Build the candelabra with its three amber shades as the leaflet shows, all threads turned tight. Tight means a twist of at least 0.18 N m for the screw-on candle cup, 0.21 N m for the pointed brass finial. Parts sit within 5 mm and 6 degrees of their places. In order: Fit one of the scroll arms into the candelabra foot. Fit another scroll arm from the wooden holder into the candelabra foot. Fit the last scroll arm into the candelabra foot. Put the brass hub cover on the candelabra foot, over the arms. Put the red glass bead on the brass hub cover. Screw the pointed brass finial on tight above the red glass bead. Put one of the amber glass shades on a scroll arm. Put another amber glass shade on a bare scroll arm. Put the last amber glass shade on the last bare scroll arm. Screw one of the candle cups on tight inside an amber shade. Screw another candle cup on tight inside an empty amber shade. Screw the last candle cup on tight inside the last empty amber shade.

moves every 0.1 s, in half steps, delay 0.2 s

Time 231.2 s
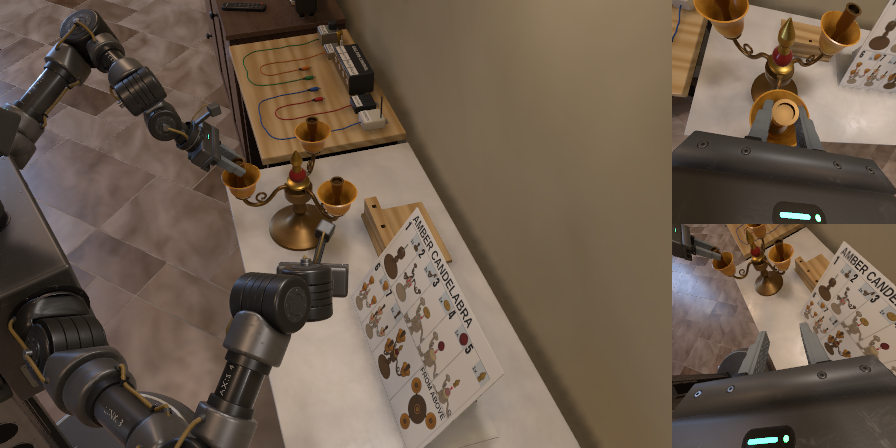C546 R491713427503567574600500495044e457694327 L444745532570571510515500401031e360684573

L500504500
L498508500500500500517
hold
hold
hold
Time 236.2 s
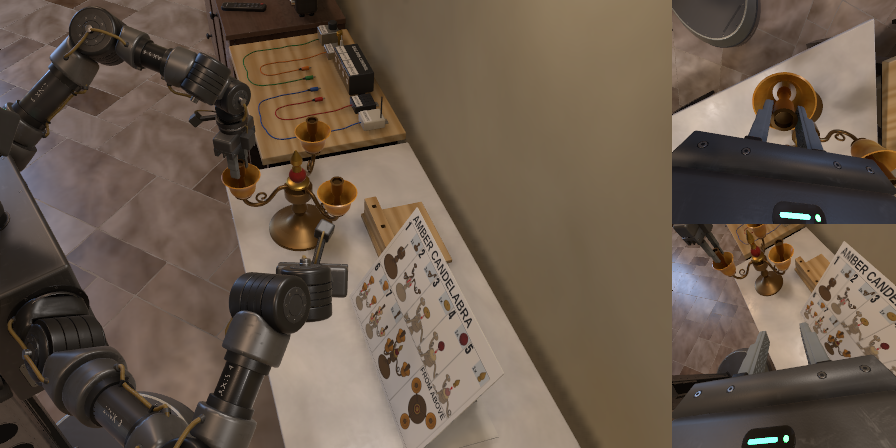C546 R490713427503567574600500495044e457694327 L442748531499600500546500589031e380665541

L500502500500620500500e495486487
L500502500500618500500
L500502500500618500500e498496496
L500502500500618500500e502502502
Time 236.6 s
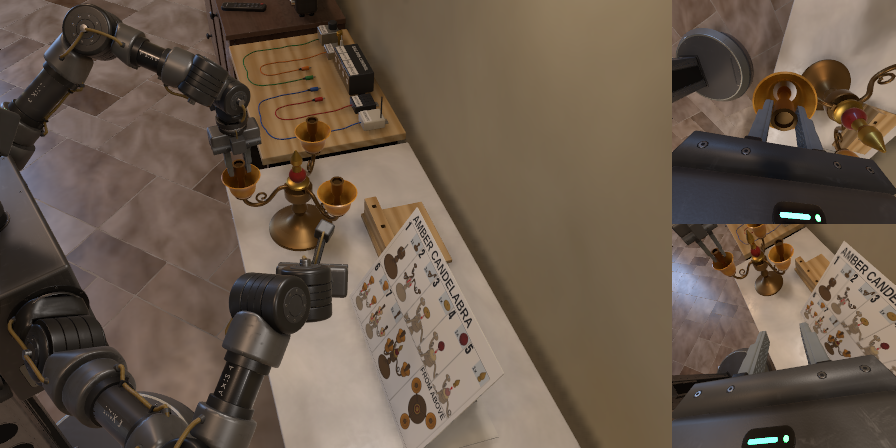C546 R490713427503567574600500495044e457694327 L442748531500600500597500526031e379661538

L500502500498618500500e501506506
L500502500498618500500e500500500
L500502500500620500500e500502500
L500502500500618500500e502502502
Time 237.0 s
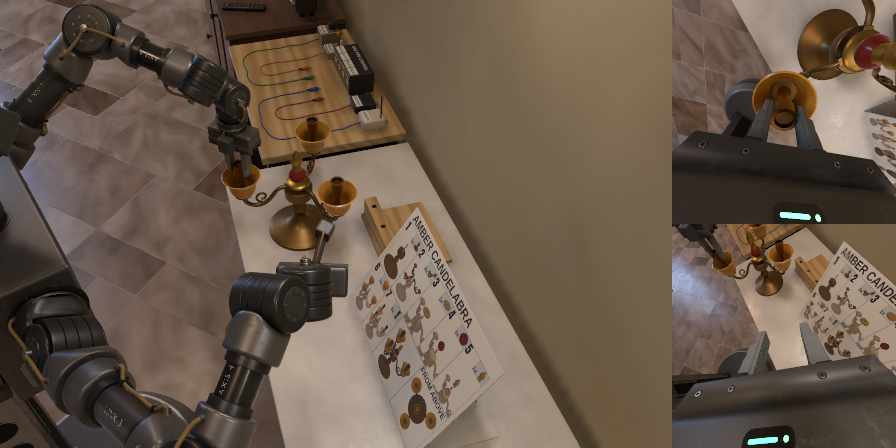C546 R490713427503567574600500495044e457694327 L441748531499600500585500447031e379660538

L500502500498618500500e500502504
L500502500498620500500e500502502
L500502500498620500500e500502502
L500502500498618500500e500500502
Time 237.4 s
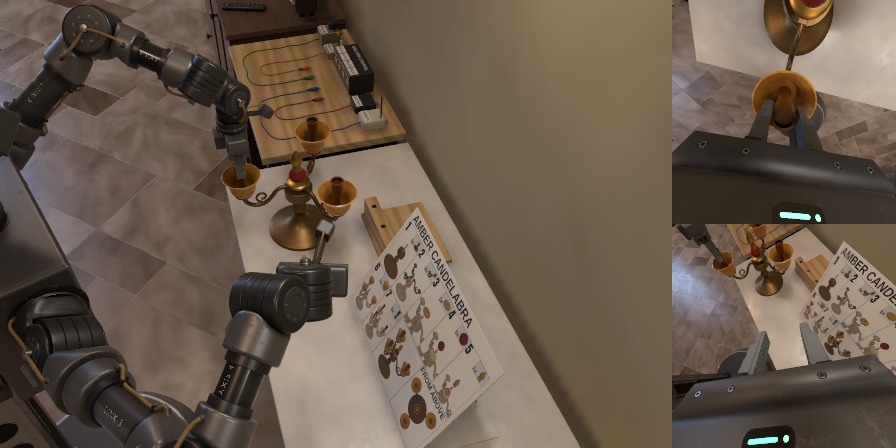C546 R490713427504567574600500495044e457694327 L441748531499600500518500402031e379660538

L500502498498618500500e500500502
L500502498498618500500e500502502
L500502500498620502500e500502502
L500502500498620502500e502502500
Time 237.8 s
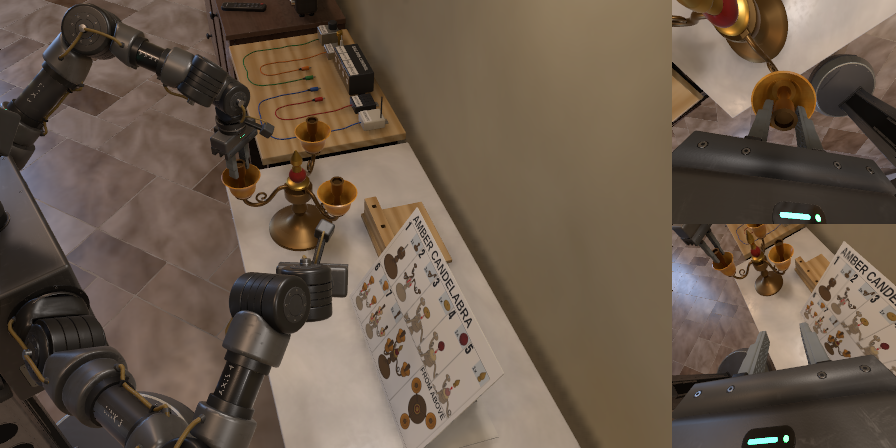C546 R490713427503567574600500495044e457694327 L442748531500600501440500420031e379660537

L500502500498618502500e502504502
L500502500500618502500
L500502500500618502500
L500502500500612500500
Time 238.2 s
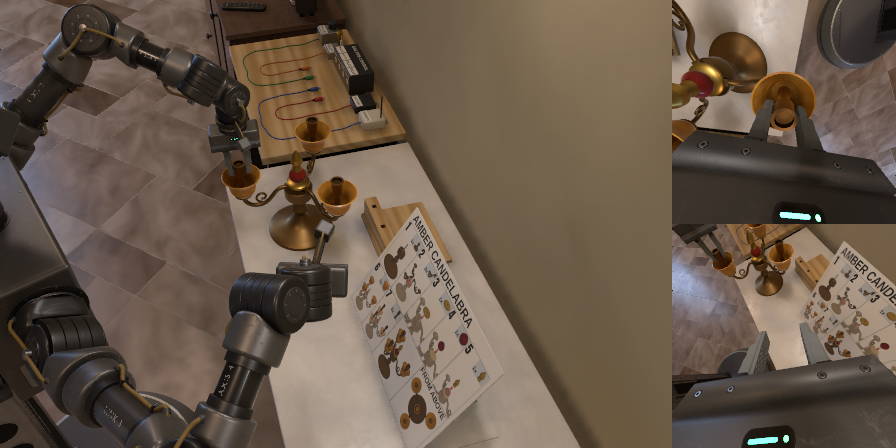C546 R490713427503567574600500495044e457694327 L442748531500600500400500491031e379660538

L500502500500574500500
L500502500500530502500
hold
hold
